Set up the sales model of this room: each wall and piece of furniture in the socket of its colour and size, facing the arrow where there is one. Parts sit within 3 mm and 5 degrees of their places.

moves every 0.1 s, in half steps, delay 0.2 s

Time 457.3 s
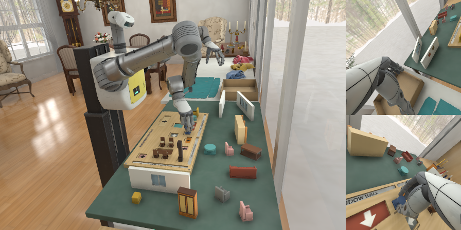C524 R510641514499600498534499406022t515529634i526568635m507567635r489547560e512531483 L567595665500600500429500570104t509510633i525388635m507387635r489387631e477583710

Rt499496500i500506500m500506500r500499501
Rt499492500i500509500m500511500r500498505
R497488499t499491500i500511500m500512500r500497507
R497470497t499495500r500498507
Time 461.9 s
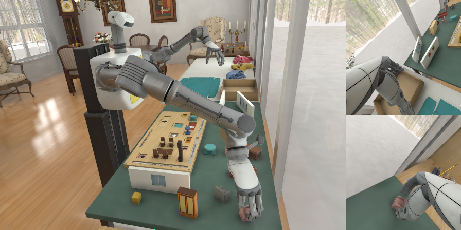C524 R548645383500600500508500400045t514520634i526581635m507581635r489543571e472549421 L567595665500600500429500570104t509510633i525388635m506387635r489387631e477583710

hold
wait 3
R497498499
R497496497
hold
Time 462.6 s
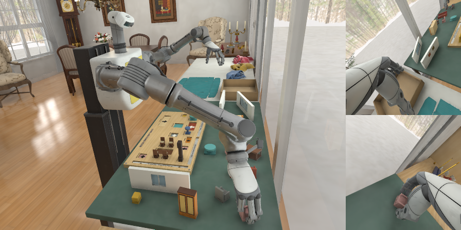C524 R548647383500600500508500400045t514520634i526581635m507581635r489543571e472549421 L567595665500600500429500570104t509510633i525388635m507387635r489387631e477583710

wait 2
Rt500503500i500496500m500496500
Rt501504500i500495500m500495500
Rt501504500i500495500m500495500
Rt501503500i500495500m500495500
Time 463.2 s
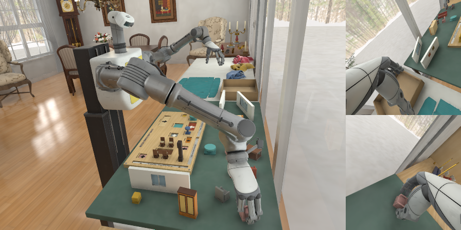C524 R547646383500600500508500400042t514522634i526579635m507579635r489543571e472549421 L567595665500600500429500570104t509510633i525388635m506387635r489387631e477583710

Rt500503500i500495500m500495500
Rt500503500i500495500m500495500
Rt500503500i500495500m500495500
Rt500499500i500495500m500499500
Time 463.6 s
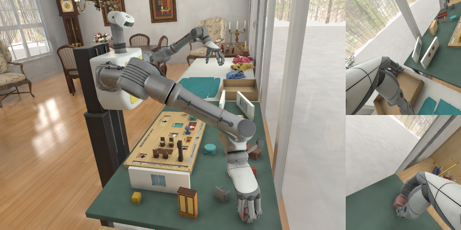C524 R547646383500600500508500400031t514525634i526572635m507572635r489543571e472549421 L567595665500600500429500570104t509510633i525388635m507387635r489387631e477583710

Rt500507499i499497499m500497499
Rt502518496i498494498m500493497r500500497
Rt503529491i498490496m499488495
Rt503528491i498487496m499487495r500500497
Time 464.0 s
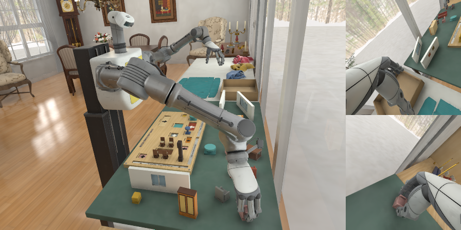C524 R547646383500600500508500400029t514525634i526570635m507571635r489543571e472549421 L567595665500600500429500570104t509510633i525388635m507387635r489387631e477583710

R498488501t502528491i498485495m499486494r500500497
R496472501500502500500t502527491r500500497
R488450516500518500500t502527491r500500497
R479434540500542500500t502527491r500501497
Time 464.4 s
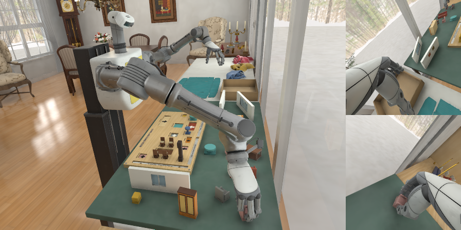C524 R547645383500600500508500400026t515528634i525571635m507570635r489544567e471548420 L567595665500600500429500570104t509510633i525388635m506387635r489387631e477583710

R473430559500558500500t502527491r500501497
R470434569501568502500t502527491r500501497
R468450571501572502500t502527491
R470470569501572502500t502527491r500501498
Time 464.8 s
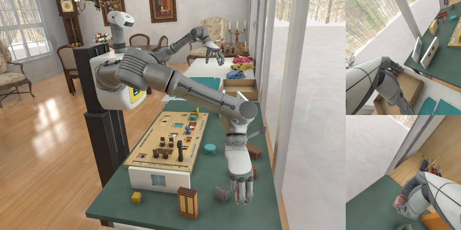C524 R543632392501600500476500403026t515528634i525571635m507570635r489545563e472540423 L567595665500600500429500570104t509510633i525388635m507387635r489387631e477583710

R467488567501570504500t502527491e535502522
R466498570501572504500t501527491r500502499e531508519
R466500572501574502500t501527492e525514513
R467502574501576502500t501527492e517518507
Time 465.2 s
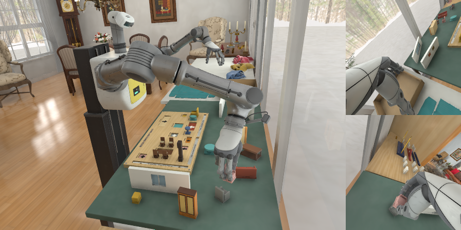C524 R537626406500600500431500428026t515528634i525571635m507570635r489546560e477539427 L567595665500600500429500570104t509510633i525388635m506387635r489387631e477583710

R464504572503576501500t501527491e511520501
R464504572503576501500t501527491i499486496
R464504572503576501500t501527491
R464502572503574501500t501527491
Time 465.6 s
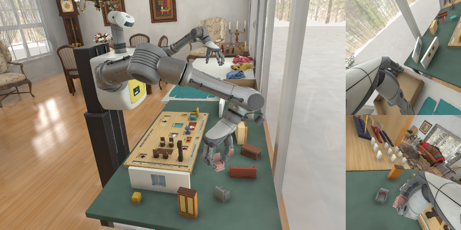C524 R530627422500600499403500475026t515528634i525570635m506570635r489547560e478541427 L567595665500600500429500570104t509510633i525388635m506387635r489387631e477583710

R462502571503574501500t501527491
R464504570503576501500t501527491
R464504572503576501500t501527491e461504477
R464502572504576501500t501527491e452496475
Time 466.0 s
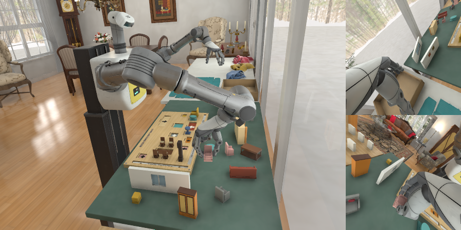C524 R523627437500600499404500529026t515528634i526570635m507570635r489547560e472544422 L567595665500600500429500570104t509510633i525388635m507387635r489387631e477583710

R464502572504576499500t501527491
R463506573502576499500t501527491
R463510573503576501500t501527491
R464512572504576501500t500527491
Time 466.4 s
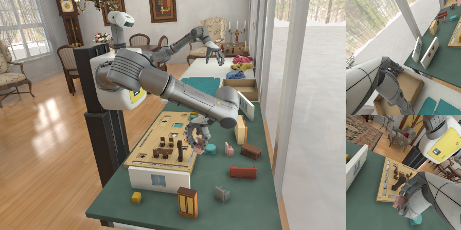C524 R516628453500600499434500575026t515528634i526570635m507570635r489547560e461542417 L567595665500600500429500570104t509510633i525388635m506387635r489387631e477583710

R464514572504576499500t500527491
R464516572503576497500t500527491
R465520568503572497500t500527491e446498488
R469528560504564499500t500527491e467498494
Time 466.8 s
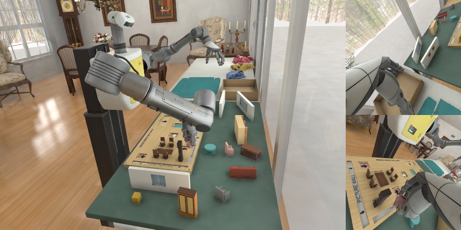C524 R509631468499600500483500599026t515528634i526570635m507570635r489547560e447542412 L567595665500600500429500570104t509510633i525388635m506387635r489387631e477583710

R477532545502548499500t500527491e486504496
R487534525502528499500t500527491e499512496
R493526511502512499500t500527491
R495512504502504499500t500527491
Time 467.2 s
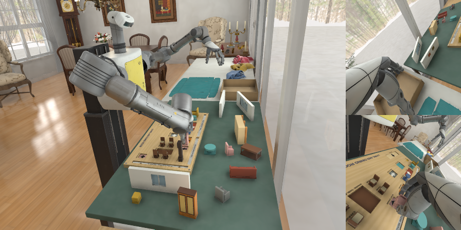C524 R504639480500600501525500597026t515528634i526570635m507570635r489547560e443542411 L567595665500600500429500570104t509510633i525388635m507387635r489387631e477583710

Rt500527491
Rt500527491
Rt500527491
R500500500t500527491
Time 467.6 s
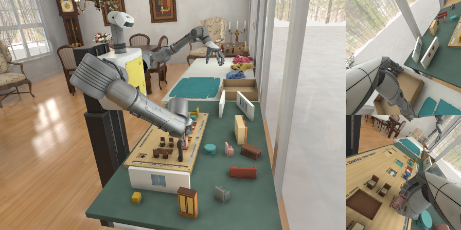C524 R503640480500600501527499596026t515528634i526570635m507570635r489547560e443543411 L567595665500600500429500570104t509510633i525388635m506387635r489387631e477583710

R500504500t500527491
R500508500t500527491
R500510500t500527491m500486495
R500510500t500527491
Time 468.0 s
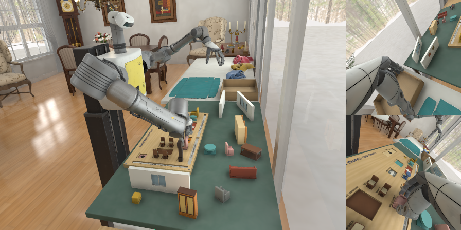C524 R503641480500600501527499596026t515528634i526570635m507570635r489547560e444544411 L567595665500600500429500570104t509510633i525388635m506387635r489387631e477583710

R498508501t500527491
R498506501t500527491
Rt500527491
R497500499t500527491
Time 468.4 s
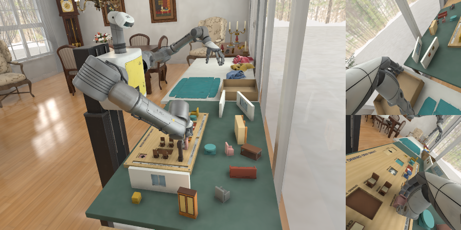C524 R504643480500600501527499596026t515528634i526570635m508570635r489547560e445545411 L567595665500600500429500570104t509510633i525388635m507387635r489387631e477583710

Rt500527491
Rt500526492i498487496m498487495
Rt499513497i499494498m499494498
Rt500499500i500500501m501500500
R498498501i500501500m501500500
Rm500501500
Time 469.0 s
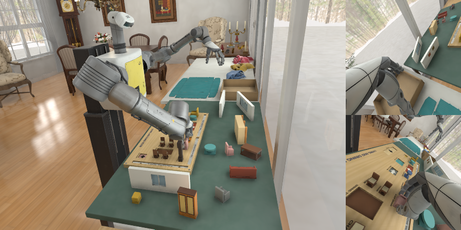C524 R504643480500600501527499596027t515527634i526571635m507571636r489547560e445545411 L567595665500600500429500570104t509510633i525388635m507387635r489387631e477583710

Rt500500499i500501500
R497500499t500499500i500502500m500502500
Rt499496500i500506500m500506500r500499501
Rt499493500i500508499m500509499r500498505
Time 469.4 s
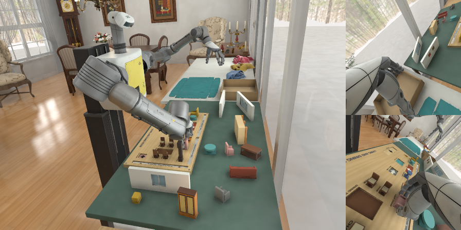C524 R504643481500600501527499596031t514525634i526572636m508572636r489547560e445545411 L567595665500600500429500570104t509510633i525388635m507387635r489387631e477583710

R497486499t499491500i500510500m499511500r500497507
R497470499t499494500i499508500r500498507
R503448495r500499506
R511430488
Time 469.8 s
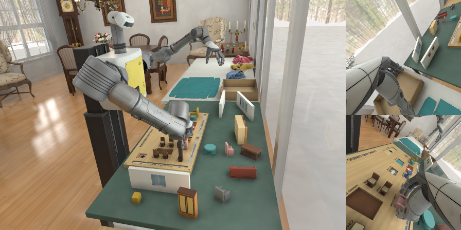C524 R504642480500600501527499596049t513517634i526582635m507583635r489544566e443543411 L567595665500600500429500570104t509510633i525388635m507387635r489387631e477583710

R529434474500498500500i500501500
R550452454500496500500r500500501
R571478433500494500500
R587502419498494501500
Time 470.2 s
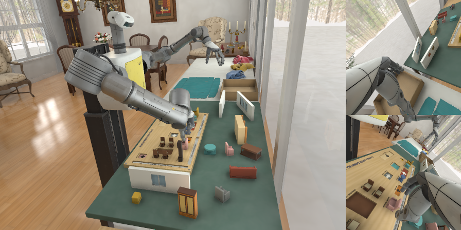C524 R508629476500600501526499597054t513516634i525585635m507585636r489544571e440539412 L566595665500600500429500570104t509510633i525388635m507387635r489387631e477583710

R595514411498494501500e569516511
R599516409497494499500
R598514407497494499500
R598514407497494499500
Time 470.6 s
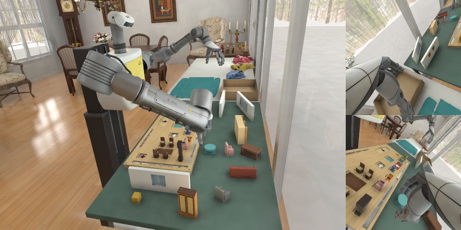C524 R527629459499600501521499598054t513516634i525585635m507585636r489544571e453543414 L567595665500600500429500570104t509510633i525388635m507387635r489387631e477583710

R595518411497496499500
R593522416497496499500
R571524433497496499500
R545526458
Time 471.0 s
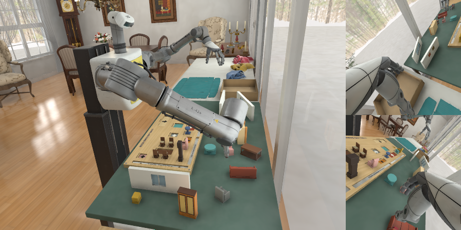C524 R548632440499600502517498599054t513516634i525585635m507585636r489544571e471554419 L567595665500600500429500570104t509510633i525388635m507387635r489387631e477583710

R520520479495498497500
hold
R499500498497500499500
hold
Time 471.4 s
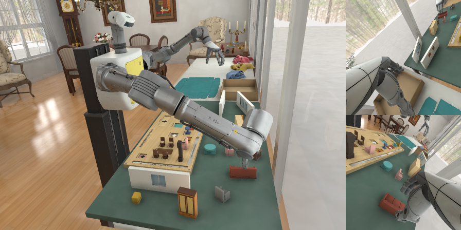C524 R557637432500600501515499599054t513516634i525585635m507585636r489544571e478560423 L567595665500600500429500570104t509510633i525388635m506387635r489387631e477583710

hold
R497506499
R496516499
R496528499
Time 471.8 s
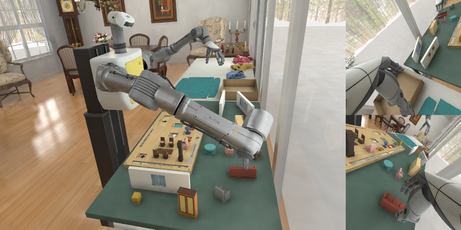C524 R558637432500600500515500599054t513516634i525585635m507585636r489544571e479560423 L567595665500600500429500570104t509510633i525388635m507387635r489387631e477583710

R498542501
R498544501
R498534501
R497518499
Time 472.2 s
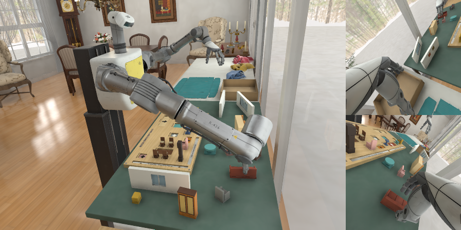C524 R557644432500600500515500599054t513516634i525585635m507585636r489544571e480565424 L567595665500600500429500570104t509510633i525388635m507387635r489387631e477583710

Re508500506
hold
hold
Rm500499499
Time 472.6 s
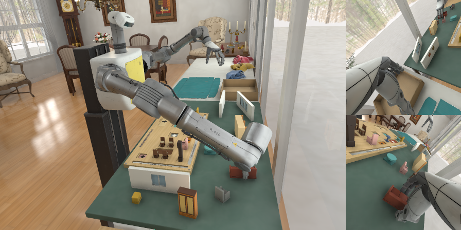C524 R557648432500600500515500599054t513516634i525585635m507585636r489544571e480566424 L567595665500600500429500570104t509510633i525388635m507387635r489387631e477583710

Rt501504500i500496500m500495499
Rt501505500i500495500m500495500
Rt501505500i500495500m500496500
Rt501504500i500495500m500496500
